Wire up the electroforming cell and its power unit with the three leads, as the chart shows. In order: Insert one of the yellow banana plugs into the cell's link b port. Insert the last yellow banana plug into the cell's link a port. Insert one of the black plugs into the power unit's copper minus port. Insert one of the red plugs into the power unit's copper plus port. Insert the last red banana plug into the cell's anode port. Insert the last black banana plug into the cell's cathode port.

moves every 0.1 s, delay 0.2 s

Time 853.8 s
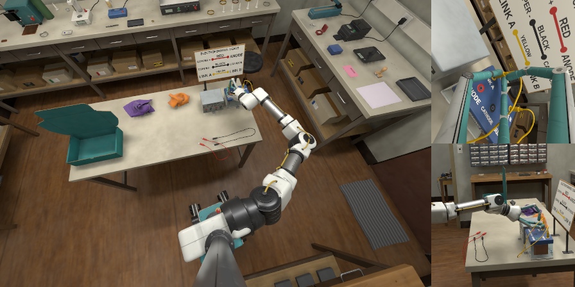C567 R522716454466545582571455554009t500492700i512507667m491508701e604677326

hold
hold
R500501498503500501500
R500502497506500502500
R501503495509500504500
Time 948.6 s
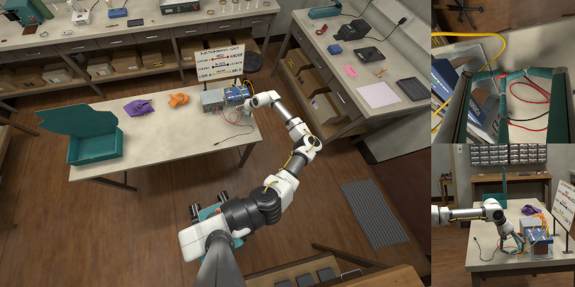C567 R544747428474588541451524416011t500491699i512507667m489507701e609676321

R501473492
R499459496
R498447498
R498433499501499500500
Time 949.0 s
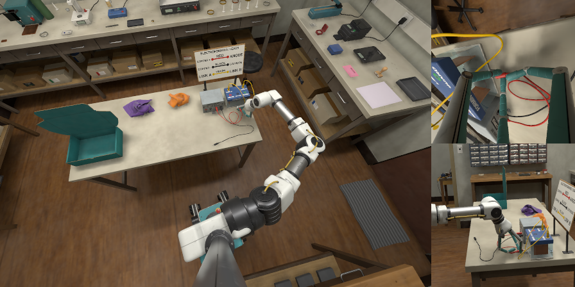C567 R545743425474588541451524416011t500491699i512507667m489507701e611674319

R496423500502497499500
R495421500506490496500
R494423501510483492500
R493431501514475488500
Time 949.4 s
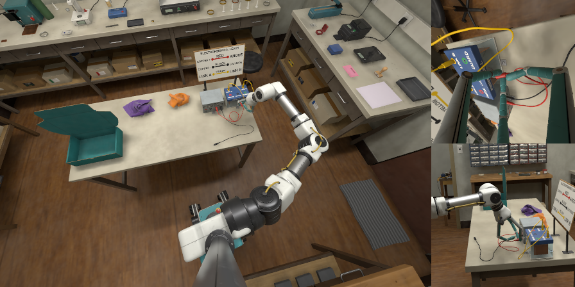C567 R544723425474587541452526416011t500491699i512507667m489507701e611668320

R492438502518470486500
R491447502520466483500
R490455502523464481500
R490463502524462478500
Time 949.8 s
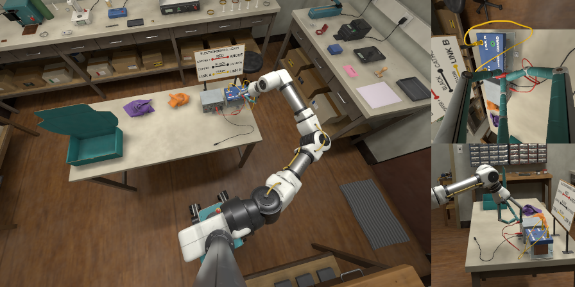C567 R542702426472584547478543412011t500491699i512507667m489507701e612664321

R490469503526462476500
R489475503527462474500
R489480503528462473500
R488485503528462471500
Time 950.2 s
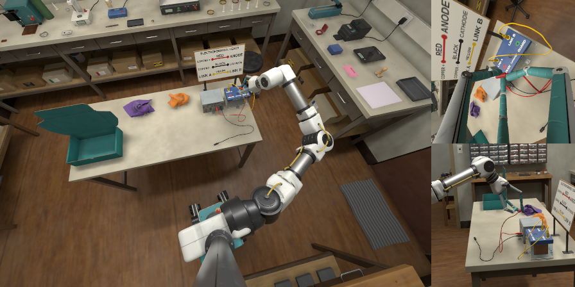C567 R539691428470577556524563426011t500491699i512507667m489507701e613662320

R489489504529463469500
R489494504529465468500e508497491
R488497504529466467500e508497491
R488500504530467465500
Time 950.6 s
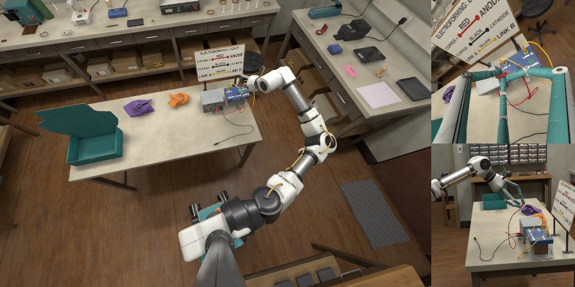C567 R536686430468569565562567459011t500491699i512507667m489507701e615662318

R488504505530469464500
R488509505530470463500
R488512506530472463500
R488517506529473462500
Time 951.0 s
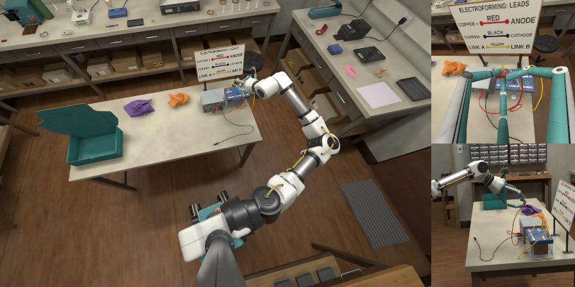C567 R533686433467558575591540510011t500491699i512507667m489507701e617661315

R488522507529475462500
R487528508528477462500
R487535508527480464500
R488542509522485470500
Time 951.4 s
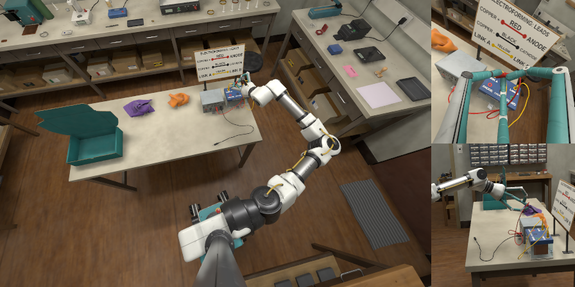C567 R529691436465546581591495542011t500491699i512507667m489507701e618663315

R490546508517489478500
R492543507510494486500
R494536506505497493500
R497524503
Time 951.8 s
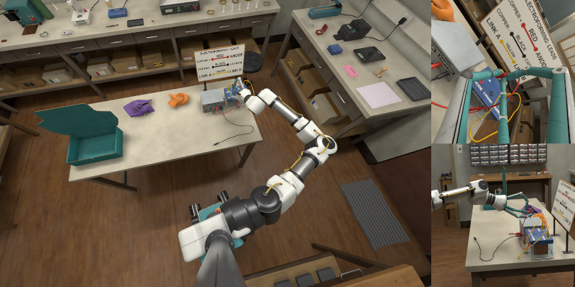C567 R526703440464538585576458550011t500491699i512507667m489507701e616668316

hold
hold
hold
hold
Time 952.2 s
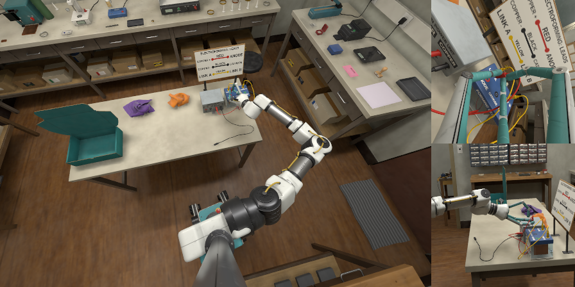C567 R525711441464537586573453550011t500491699i512507667m489507701e614670317

R499504500
R499509501
R499512501
R499511501
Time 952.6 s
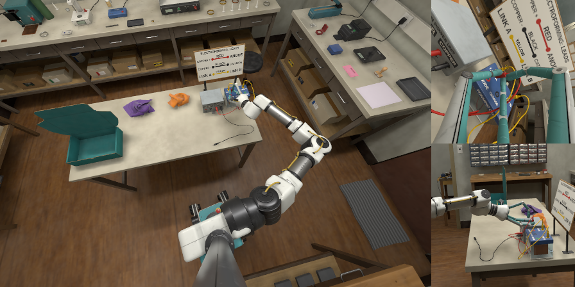C567 R525712442465537586573454550011t500491699i512507667m489507701e614671317

R499508500
R499506499
R499504498
R499503498
